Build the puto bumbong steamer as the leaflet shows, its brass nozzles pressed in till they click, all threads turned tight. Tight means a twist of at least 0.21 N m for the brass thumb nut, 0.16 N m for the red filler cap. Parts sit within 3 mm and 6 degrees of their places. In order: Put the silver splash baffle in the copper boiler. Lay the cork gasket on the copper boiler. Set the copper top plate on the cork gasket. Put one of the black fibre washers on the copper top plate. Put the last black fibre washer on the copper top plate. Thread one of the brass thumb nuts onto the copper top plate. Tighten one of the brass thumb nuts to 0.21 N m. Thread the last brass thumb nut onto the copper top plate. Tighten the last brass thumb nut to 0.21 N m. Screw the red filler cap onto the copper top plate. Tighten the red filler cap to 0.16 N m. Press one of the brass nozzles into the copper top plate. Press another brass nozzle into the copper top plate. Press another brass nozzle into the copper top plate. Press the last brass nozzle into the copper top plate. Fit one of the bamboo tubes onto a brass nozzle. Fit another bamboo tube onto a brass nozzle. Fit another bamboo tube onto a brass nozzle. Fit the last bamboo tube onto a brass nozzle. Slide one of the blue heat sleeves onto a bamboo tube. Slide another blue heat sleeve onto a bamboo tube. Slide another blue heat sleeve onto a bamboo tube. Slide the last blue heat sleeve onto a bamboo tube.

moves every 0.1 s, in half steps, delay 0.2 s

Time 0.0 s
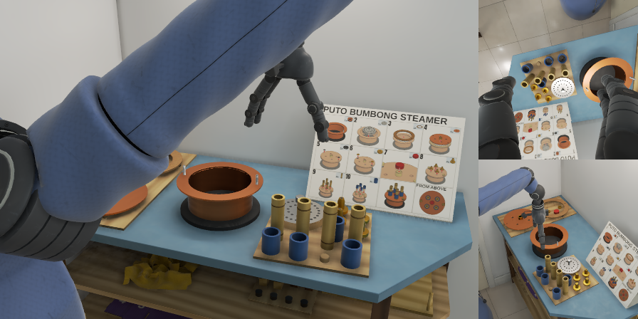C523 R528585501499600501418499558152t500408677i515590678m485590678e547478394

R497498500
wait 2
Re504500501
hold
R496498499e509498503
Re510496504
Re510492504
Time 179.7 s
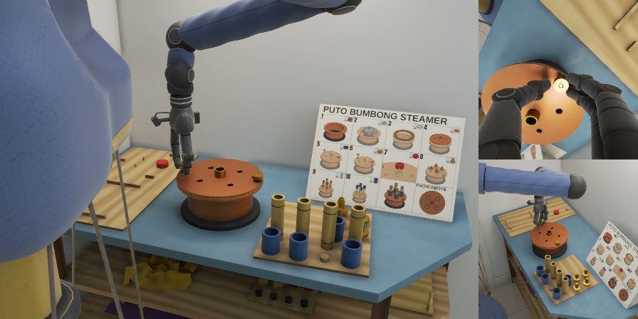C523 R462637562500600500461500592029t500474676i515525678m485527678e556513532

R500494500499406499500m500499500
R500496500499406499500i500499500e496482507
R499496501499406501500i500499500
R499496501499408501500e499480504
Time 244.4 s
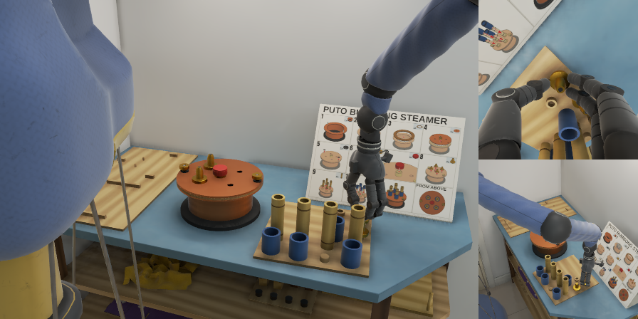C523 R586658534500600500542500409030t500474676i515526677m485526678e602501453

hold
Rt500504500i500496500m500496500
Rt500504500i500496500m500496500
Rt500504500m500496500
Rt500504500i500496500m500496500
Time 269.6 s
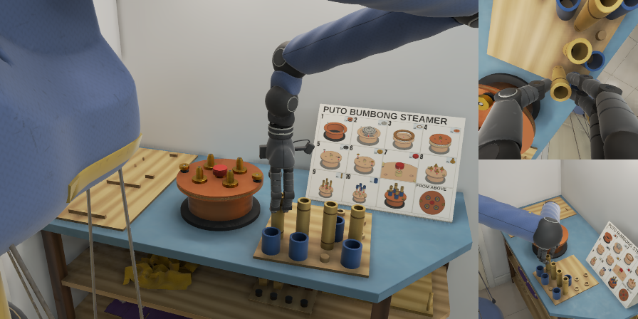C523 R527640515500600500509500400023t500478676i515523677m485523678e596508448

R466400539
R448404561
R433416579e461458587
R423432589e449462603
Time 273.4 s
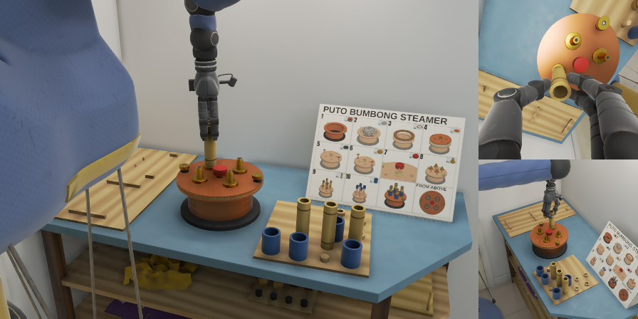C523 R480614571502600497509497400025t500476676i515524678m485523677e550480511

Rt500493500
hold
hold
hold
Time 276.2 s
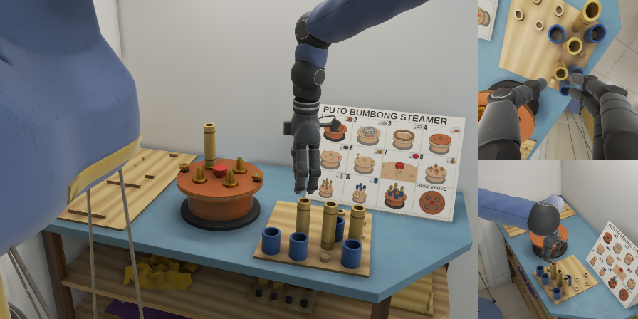C523 R541626511500600499509499400042t500468676i515532678m485532678e600485441

hold
hold
hold
R500512500
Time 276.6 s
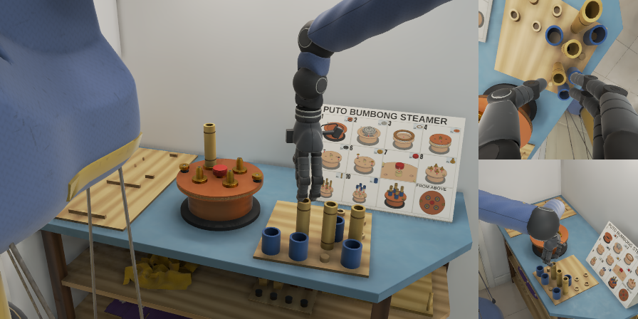C523 R542629510500600499509499400042t500468676i515532678m485532678e601489439

R501528501
R500542503
R499550501
R496542499
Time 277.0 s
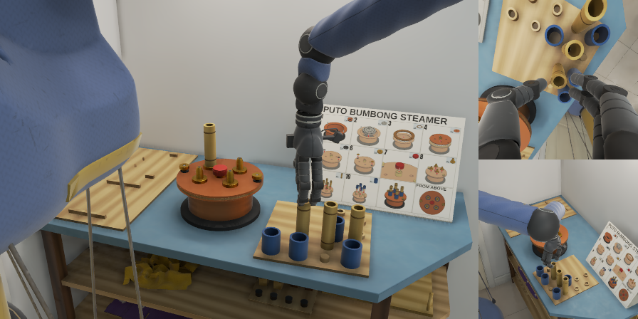C523 R542633510500600499509499400042t500468676i515532678m485532678e600491440

R497530497
R497514497
Re501500499
hold
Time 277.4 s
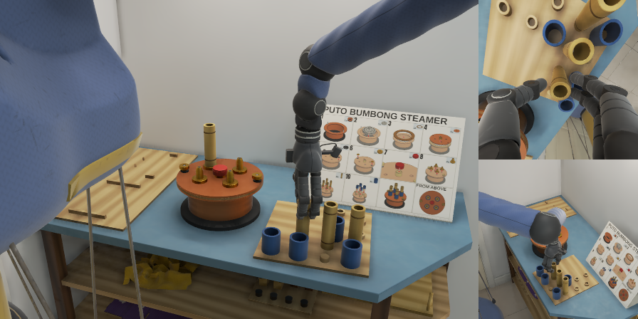C523 R542642510500600499509499400042t500468676i515532678m485532678e599497442

hold
Rt500503500i500496500m500497500
Rt500504500i500495500m500496500
hold
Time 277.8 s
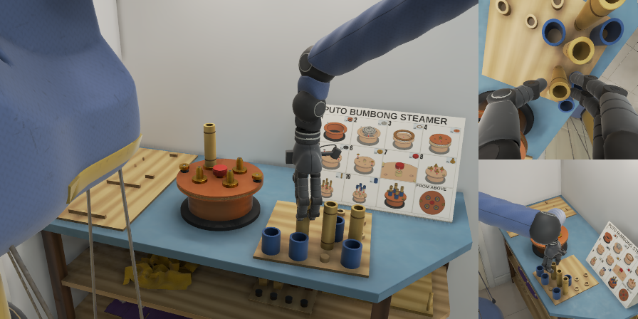C523 R542642510500600499509499400042t500468676i515532678m485532678e599496443

Rt500504500i500495500m500496500
Rt500504500i500495500m500496500
Rt500504500i500495500
Rt500504500i500495500m500496500
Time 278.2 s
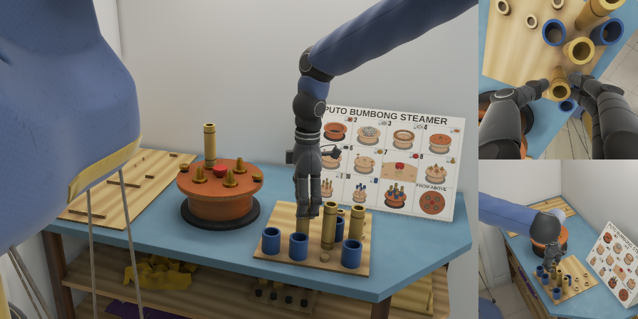C523 R542642510500600499509499400032t500472676i515526678m485527677e599496443

Rt500499500i500501500
Ri500501500m500496501
Rm500496501
Rm500496500
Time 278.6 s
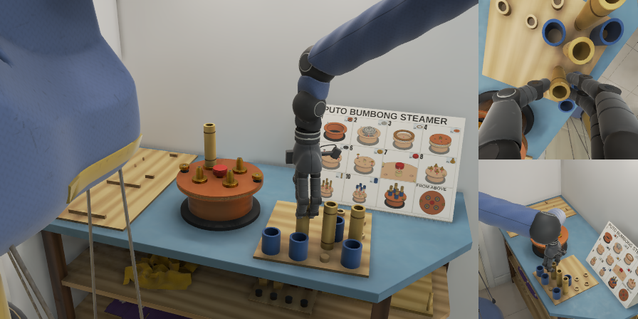C523 R542642510500600499509499400027t500474676i515524678m485523678e599496443

Rt500502499i500498499m500499499
Rt500506498i500495498m500497498
Rt500507498i500495498
R497494500i500495499m500495499
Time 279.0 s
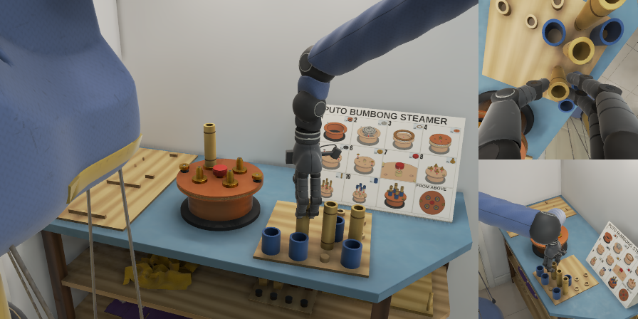C523 R542642510500600499509499400027t500473676i515523678m485521678e599496443

R497480500t500507498i500494499m500494498
R497464500t500509498m500493498
R497452500i500494498
R490448502i500493498m500493498
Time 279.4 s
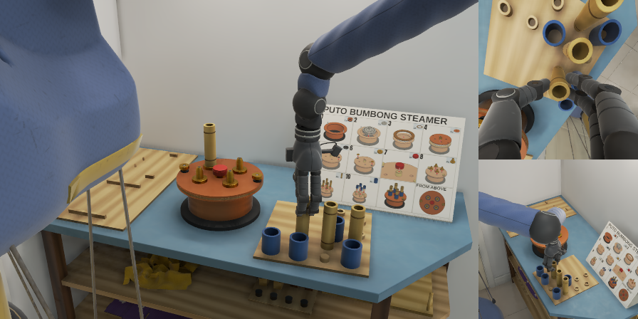C523 R542640510500600499509499400024t500475676i515522678m485521678e600496442

R468442513500500500500
R445438528t500510496i500492497m500491497
R425436541t500512496i500490497m500490497
R411434550t500513496i500489497m500489497e468462580
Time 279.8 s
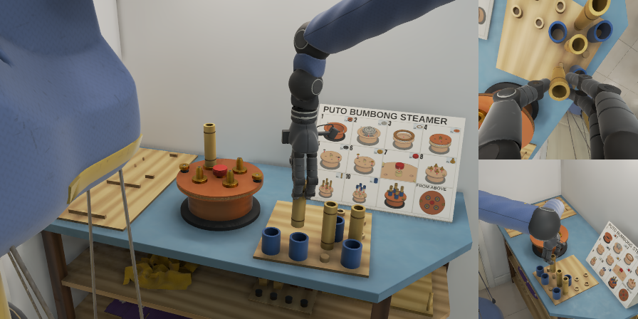C523 R538628513500600500509500400024t500475676i515522678m485521678e600490442

R401436555e458462593
R398438555e453470590
R398444552t500513495e450476587
R398448552e444478588
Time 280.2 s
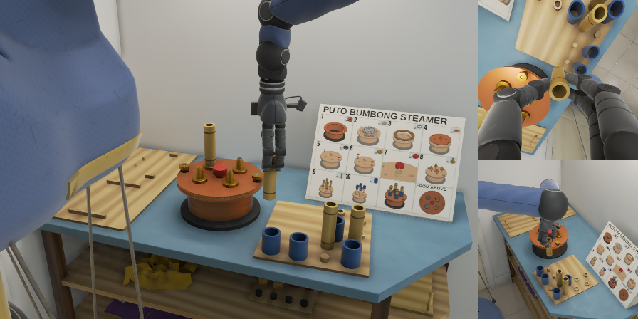C523 R519614524500600500509500400023t500476676i515521678m485520678e593483459

R397446556t500511496i500491497m500491497e438474588
R394456556t500512496i500490497e433478588
R394462556t500513495i500490496m500490496
R399472553t500508497i500493497m500493497
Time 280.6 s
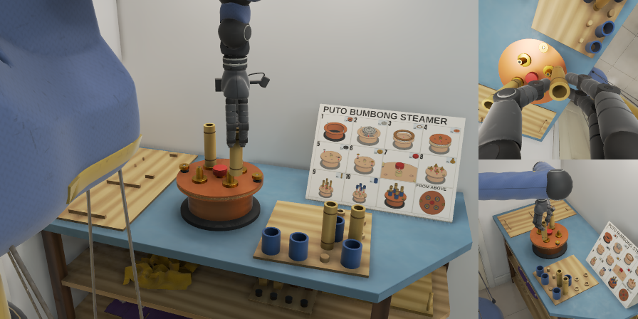C523 R497603536501600500509499400023t500476676i515522678m485520678e580477480

R418490543
R436506533501500501500i500493498m500493498
R461516518t500509497
R482520507e488514513
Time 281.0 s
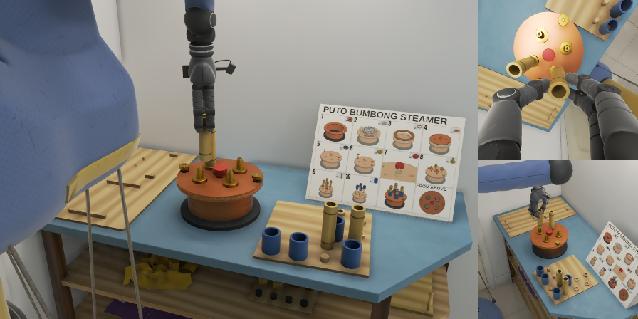C523 R478599546501600499509499400023t500475676i515521677m485520678e564475498

R493514502
Rt500510497
Rt500509497
hold
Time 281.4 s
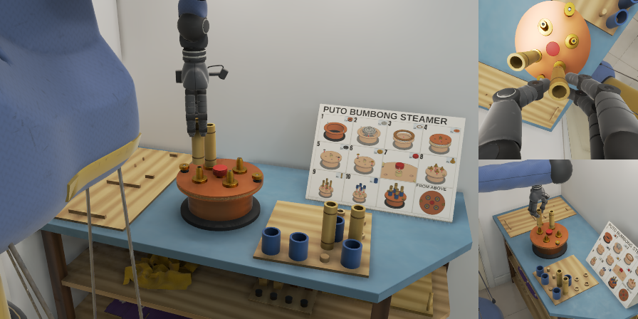C523 R473603549500600499509499400023t500475676i515522678m485521678e560477502

R496498499
R496504496500500497500
R496512496498500496500
R496514496497500497500
R497514497
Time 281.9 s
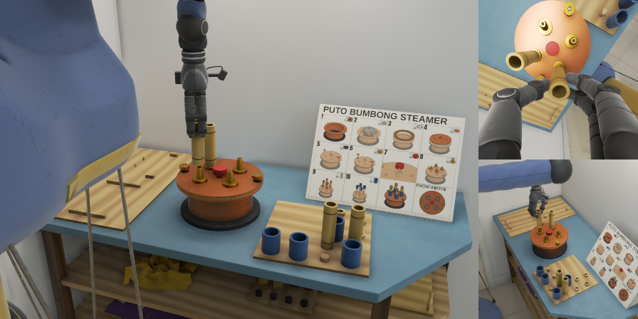C523 R473604549501600500509499400023t500475676i515522678m485521678e559478503

R499518499
R499522499
R497522497
R496522499
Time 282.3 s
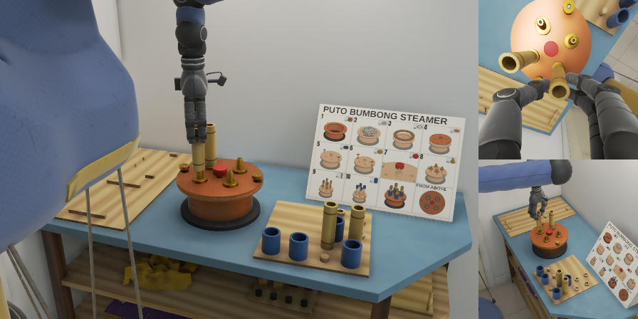C523 R473609549502600498509498400023t500475676i515522678m485521678e558480504

R497518500
R496512499
R496508499
hold
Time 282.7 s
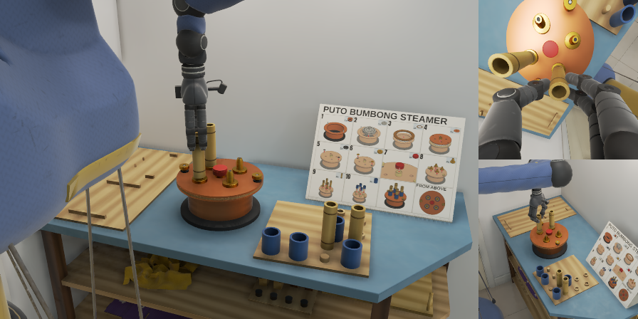C523 R473613549502600498509498400023t500475676i515522678m485521678e557484505

hold
R497500500t500507498i500494498m500494498
Rt500502499i500498499m500498499
Rt500499500i500501500m500501500
Rt500498500i500502500m500502500
Rt500497500i500503500m500503500
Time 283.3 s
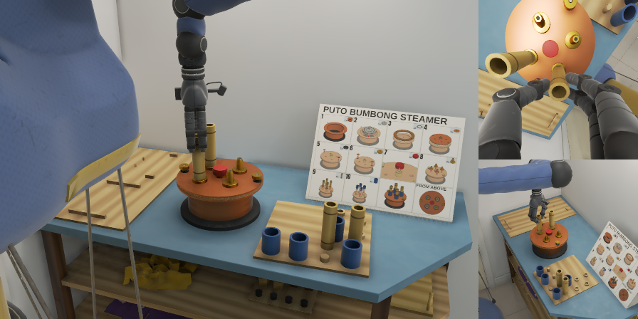C523 R473614549502600498509498400025t500475676i515522677m485521678e557485505

Rt500496500i500504500m500504500
Rt500493500i500508500m500509500
Rt500496500i500506500
hold
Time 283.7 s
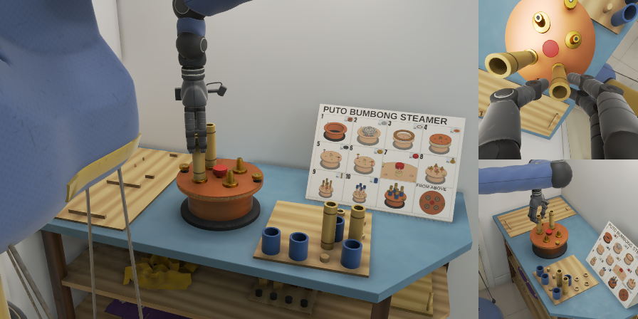C523 R473615549502600498509498400032t500471676i515526678m485525678e557485505

hold
R499496499
R499482499
R497464497t500499500
R496446499
